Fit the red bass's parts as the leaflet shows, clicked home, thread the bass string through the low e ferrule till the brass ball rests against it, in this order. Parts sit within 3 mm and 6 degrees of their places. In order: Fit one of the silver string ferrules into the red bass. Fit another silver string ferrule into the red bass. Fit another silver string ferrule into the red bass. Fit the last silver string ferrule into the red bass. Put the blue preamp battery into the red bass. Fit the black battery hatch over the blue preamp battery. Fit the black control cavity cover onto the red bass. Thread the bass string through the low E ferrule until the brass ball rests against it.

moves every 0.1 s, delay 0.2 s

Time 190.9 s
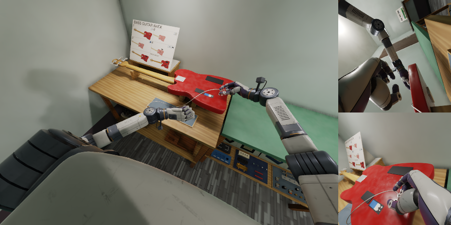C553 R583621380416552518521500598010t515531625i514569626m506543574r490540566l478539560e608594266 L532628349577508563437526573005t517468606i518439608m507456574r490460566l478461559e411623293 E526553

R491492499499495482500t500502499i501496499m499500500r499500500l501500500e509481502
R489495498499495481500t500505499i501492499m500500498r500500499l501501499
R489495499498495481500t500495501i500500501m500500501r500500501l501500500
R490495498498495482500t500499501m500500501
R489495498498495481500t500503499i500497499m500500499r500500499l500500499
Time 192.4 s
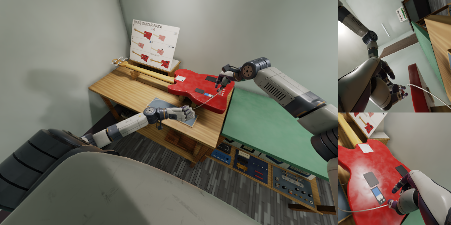C553 R571614377486599500496500600007t515531624i515563625m506543574r490540566l479539560e609569276 L532628349577508563437526573005t517468606i518439608m507456574r490460566l478461559e411623293 E526553

R500501500500500499500
hold
R500500500500500500500
R504500498500499502500 L500500500
R510502496499498505500
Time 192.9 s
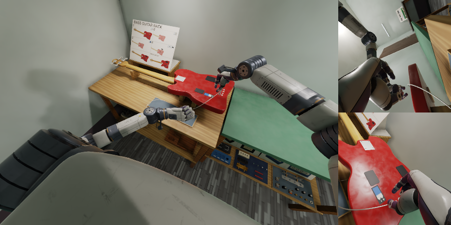C553 R571614377490599499495500600007t515531624i515563625m506543574r490540566l479539560e609568276 L532628349577508563437526573005t517468606i518439608m507456574r490460566l478461559e411623293 E526553

R519504492499497509500
R527506489498495513500
R533507487498494516500
R535508487498493517500
R534508487498494516500
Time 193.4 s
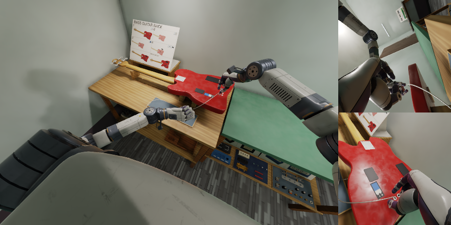C553 R578616373477597497490501599007t515531624i515563625m506543574r490540566l479539560e614573270 L532628349577508563437526573005t517468606i518439608m507456574r490460566l478461559e411623293 E526553

R532508487497494516500
R529508488498494514500
R524506491498495512500
R515504494499497508500
R507501497
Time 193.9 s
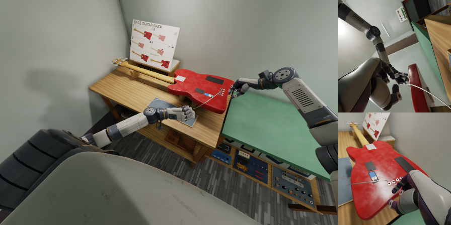C553 R593619366452587490479500598007t515531624i515563625m506543574r490540566l479539560e614580267 L532628349577508563437526573005t517468606i518439608m507456574r490460566l478461559e411623293 E526553

hold
hold
hold
R497500509499504500500
R494499518498508500500
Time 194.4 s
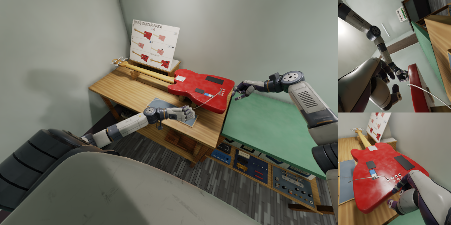C553 R596619365448585488477500597007t515531624i515563625m506543574r490540566l479539560e614580268 L532628349577508563437526573005t517468606i518439608m507456574r490460566l478461559e411623293 E526553

R489498529498513500500
R486497534498516500500e484491519
R485498538498518500500e480488521
R486497539498519499500
R486497538497519499500
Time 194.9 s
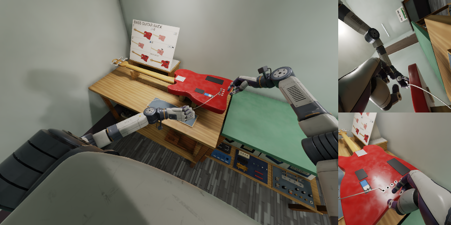C553 R591619379446584497499503600007t515531624i515563625m506543574r490540566l479539560e607577276 L532628349577508563437526573005t517468606i518439608m507456574r490460566l478461559e411623293 E526553

R485497538498518500500
R487498532498515500500
R490498525499512499500
R495499514499507499500
R499500506
